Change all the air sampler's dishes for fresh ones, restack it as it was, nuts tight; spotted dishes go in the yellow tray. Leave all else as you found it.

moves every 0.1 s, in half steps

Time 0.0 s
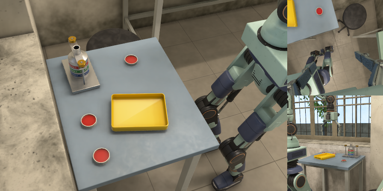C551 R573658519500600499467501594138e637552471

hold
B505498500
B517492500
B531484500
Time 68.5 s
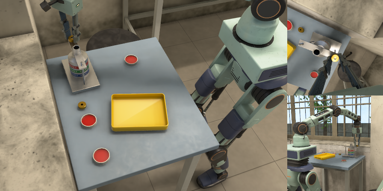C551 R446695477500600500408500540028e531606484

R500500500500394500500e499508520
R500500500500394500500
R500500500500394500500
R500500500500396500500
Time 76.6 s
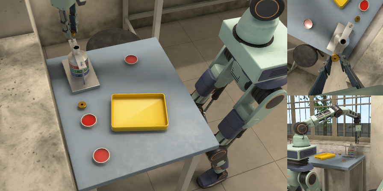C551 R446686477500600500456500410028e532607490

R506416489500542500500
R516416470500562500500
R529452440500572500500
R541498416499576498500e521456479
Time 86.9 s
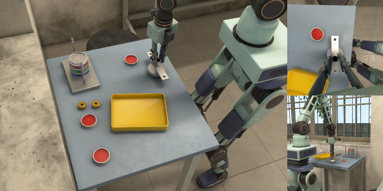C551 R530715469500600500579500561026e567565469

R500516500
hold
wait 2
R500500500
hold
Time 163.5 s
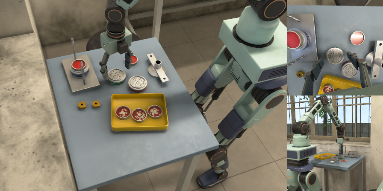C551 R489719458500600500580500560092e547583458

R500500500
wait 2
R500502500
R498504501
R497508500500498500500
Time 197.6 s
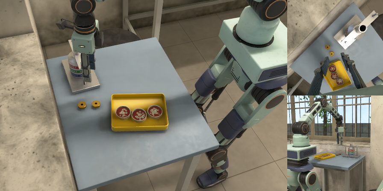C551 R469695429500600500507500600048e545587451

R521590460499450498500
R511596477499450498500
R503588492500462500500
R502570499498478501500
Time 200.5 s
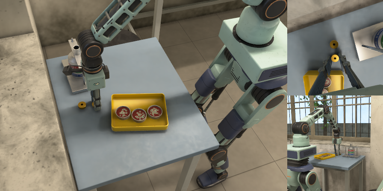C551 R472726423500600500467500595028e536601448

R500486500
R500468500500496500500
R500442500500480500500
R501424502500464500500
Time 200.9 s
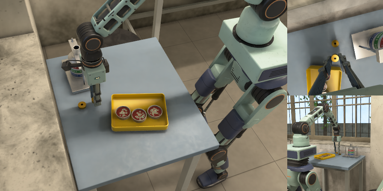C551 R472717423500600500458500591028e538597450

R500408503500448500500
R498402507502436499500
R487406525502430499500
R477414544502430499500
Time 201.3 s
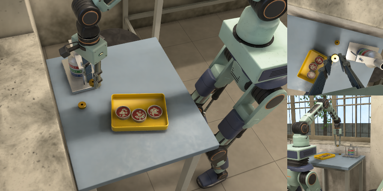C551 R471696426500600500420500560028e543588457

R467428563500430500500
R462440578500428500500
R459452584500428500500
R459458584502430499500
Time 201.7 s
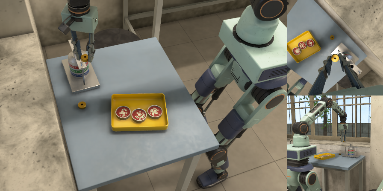C551 R462683443500600500401500510028e542586468

R456458586502428499500
R458456585500428500500
R458458585500430500500
R456462586501428502500
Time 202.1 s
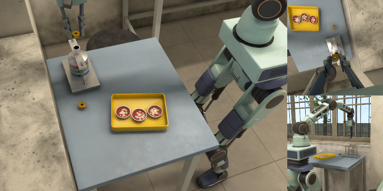C551 R453674462500600500409500458028e539592478

R457482588501428502500
R461508582501430502500
R472548553500436500500
R486580523501446502500
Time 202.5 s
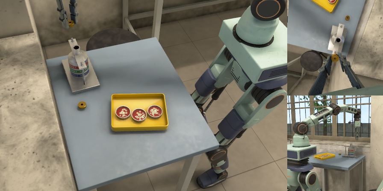C551 R446679477501600499441500419028e533602485

R495580504501464502500
R500558500501482502500
R500532500
R500514500
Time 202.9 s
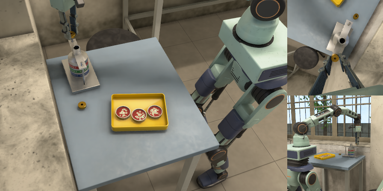C551 R445690477500600500452500412028e532606487

R500504500500500500500
hold
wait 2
R502500499
hold
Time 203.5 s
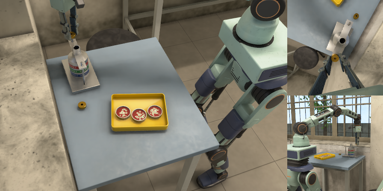C551 R446691477500600500452500412028e532606487

hold
hold
R500502500
R499506498
R499510498
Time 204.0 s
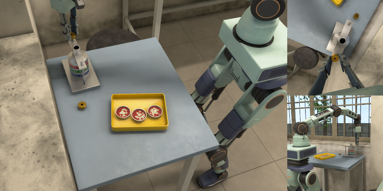C551 R446692477500600500452500412028e532606487

R500510500
R500510500
R500510500
R500510500
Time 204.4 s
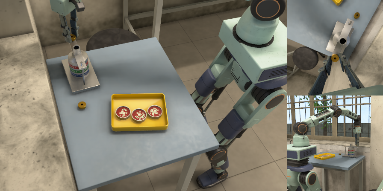C551 R445694477500600500452500412028e531607487

R500508500
R500506500
R500504500
hold
hold
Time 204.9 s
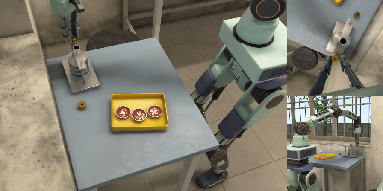C551 R446695477500600500452500412028e531608487

R500502500500524500500
R500502500500554500500e500500500
R500502500500578500500
R500502500500596500500
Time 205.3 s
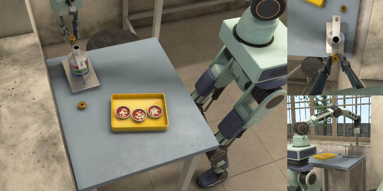C551 R446695477500600500418500442028e531607487

R499502498500604500500
R499502498498606501500
R499502498498606501500
R499502498498606501500
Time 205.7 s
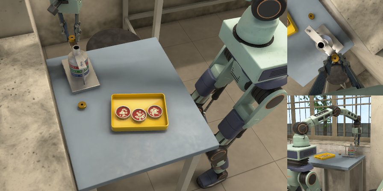C551 R446695477500600500402500519028e531606483

R497502500500606500500
R497502500500606500500
R497502500498604501500
R497502500498604501500
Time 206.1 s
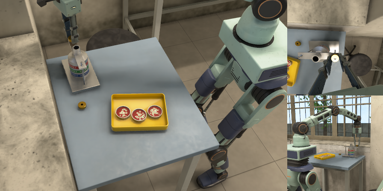C551 R446695477500600499446501584028e531605480

R497502500500606500500
R497500500500604500500
R497500500501606502500
R497500500501608502500
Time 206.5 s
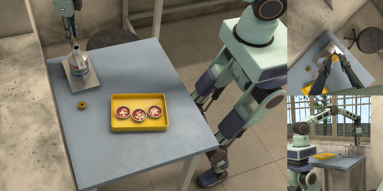C551 R446695477500600500523500597028e531605476

R497500500498606501500
R497500500498604501500
R497500500501604502500
R497500500501606502500
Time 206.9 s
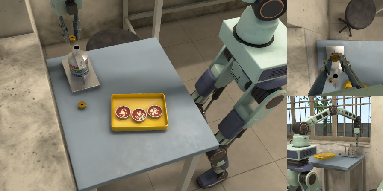C551 R446695477500600500585500552028e531605472

R497500500498606501500
R498500501498608501500
R498500501501606502500
R498500501501606502500
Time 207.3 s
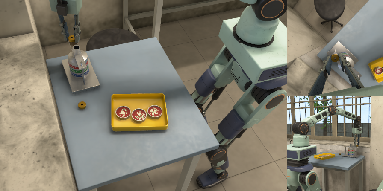C551 R446695477500600500597500474028e531606468

R498500501500604500500
R498500501500606500500
R500500500501606502500
R500500500501598502500
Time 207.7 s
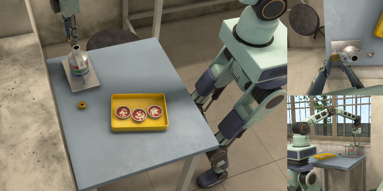C551 R446695477500600500549500413028e530607465

R500500500500562500500
R500500500501520502500
hold
hold
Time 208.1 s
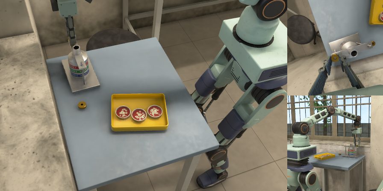C551 R446695477500600500533500406028e531607464

R500500500500476500511
R500500500500446500500
R500500500500420500500
R500500500502404499500
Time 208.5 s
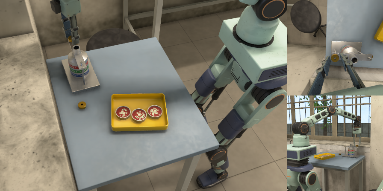C551 R446695477500600500571500430039e531606465

R498500501502396499500
R500500500500394500500
R500498500500396500500
R500498500500396500500
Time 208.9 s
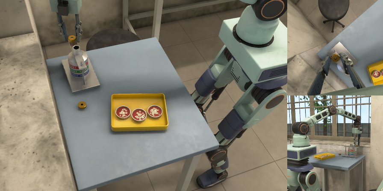C551 R445695477500600500600500503039e531606469

R500500500500396500500
R500500500500394500500
R500500500500394500500e500498524
R500500500502394499500
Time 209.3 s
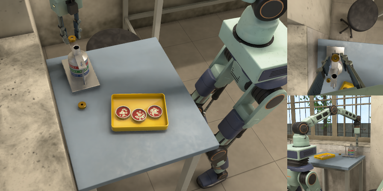C551 R445695477500600500568500574039e531605473

R500500500500394500500
R500502500500396500500
R500500503500396500500
R500500500502394499500
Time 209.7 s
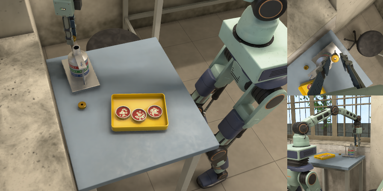C551 R445695477500600500504500600039e531605477

R500500500502394499500
R502500499500394500500
R500500500500394500500
R500500500500396500500
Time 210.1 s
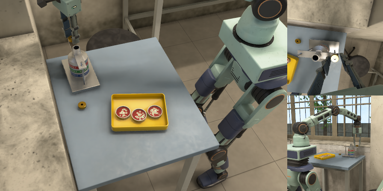C551 R445695477500600500425500566039e531605480

R500500500502394499500
R501500502502394499500
R500500500500394500500
R500500500500394500500
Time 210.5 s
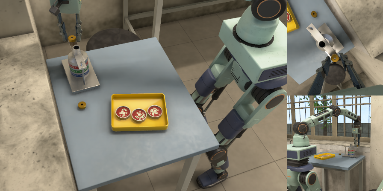C551 R446695477500600500400500491039e531606483

R500500500500396500500
R500500500500394500500
R500500500500396500500
R500500500500402500500
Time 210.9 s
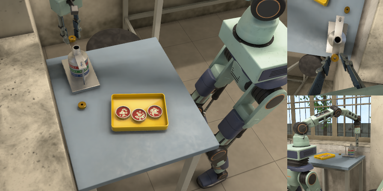C551 R446695477500600500437500423039e531607486

R500500500500440500500
R500500500500478500500
hold
R500500500
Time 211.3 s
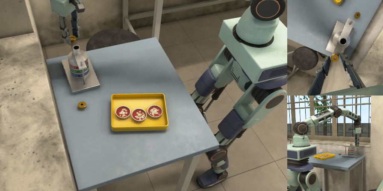C551 R446695477500600500452500412039e531608487

R500500500500504500481
R500500500500526500500
R500500500500552500500
R500500500500578500500
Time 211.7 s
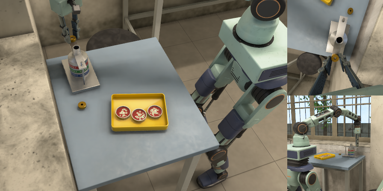C551 R446695477500600500430500428029e531607486

R500500500500596500500e499498493
R500500500500604500500
R500500500500606500500
R499500498500608500500
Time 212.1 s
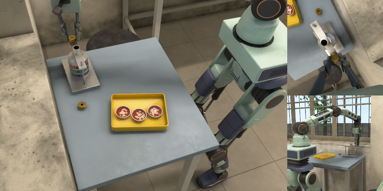C551 R446695477500600500400500499028e531607484

R499500498498606501500
R499500498498604501500
R499500498500606500500
R499500498500606500500
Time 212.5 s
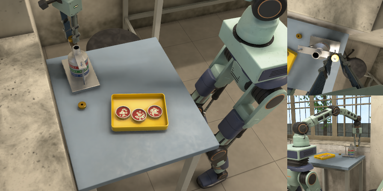C551 R446695477500600499423501563028e531605481

R497500500500606500500
R497500500500606500500
R497500500501606502500
R498500501501606502500
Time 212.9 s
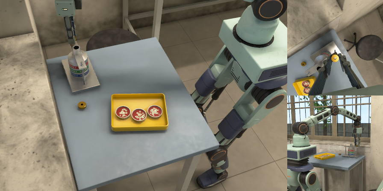C551 R446695477500600500502500600028e531605477

R498500501498606501500
R498500501500606500500
R498500501500606500500
R498500501501606502500
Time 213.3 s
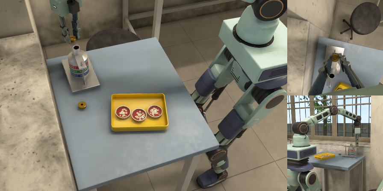C551 R446695477501600499574500568028e531605473

R498500501501606502500
R498500501500604500500
R498500501500606500500
R501500502501606502500
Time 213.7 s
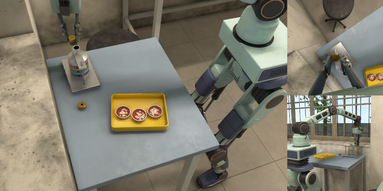C551 R446695477500600499600500504028e531606470

R501500502501606502500
R501500502500604500500
R501500502500606500500
R501500502500604500500
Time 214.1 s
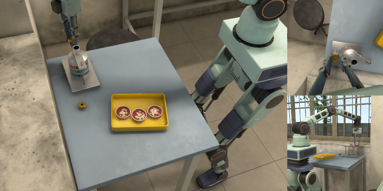C551 R446695477500600500565500424028e531606466

R501500502500600500500
R501500502500562500500
hold
hold
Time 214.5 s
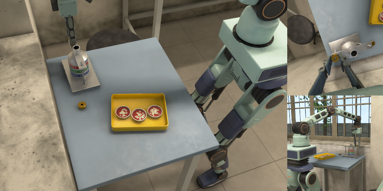C551 R446695477500600499533500405028e530607464

hold
R501500502500474500511
R501500502500446500500
R500500500500422500500
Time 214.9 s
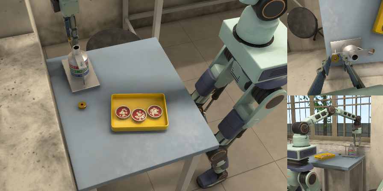C551 R446695477500600499557499418040e531606465

R499498498500404500500
R499498498501396502500
R500500500501394502500
R502500499502394499500
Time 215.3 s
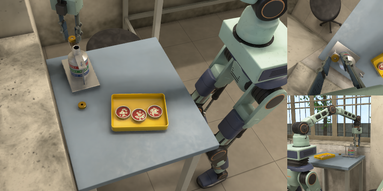C551 R446695477500600500598500482039e531605468

R500500500502394499500
R500500500500394500500
R500500500500394500500
R500500500500394500500
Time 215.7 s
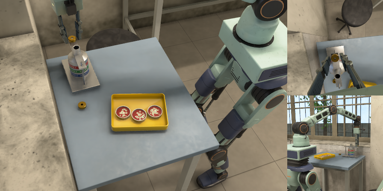C551 R446695477500600500581500558039e531604471

R500500500502394499500
R500500500502394499500
R500500500500396500500
R500500500500394500500e501500526
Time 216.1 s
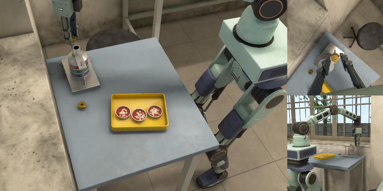C551 R446695477500600500515500599039e531604475

R500500500500396500500
R500500500502394499500
R500500500502392499500
R500500500500394500500
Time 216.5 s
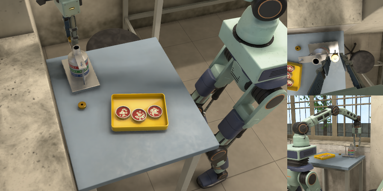C551 R446695477500600500438500579039e531605479

R500502500500394500500
R500500500500396500500
R500500500502394499500
R500500500502394499500
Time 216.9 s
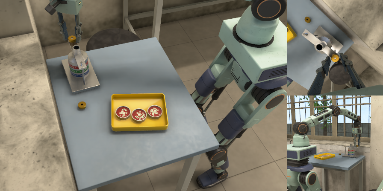C551 R446695477500600500401500511039e531606483

R500500500500394500500
R500500500500394500500
R500500500500394500500
R499502498500394500500
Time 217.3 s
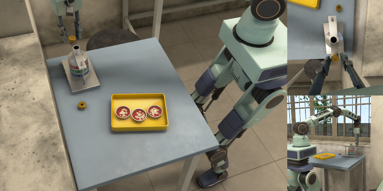C551 R446695477500600500423500436039e531607486

R500502500500402500500
R501500502500438500500
hold
hold
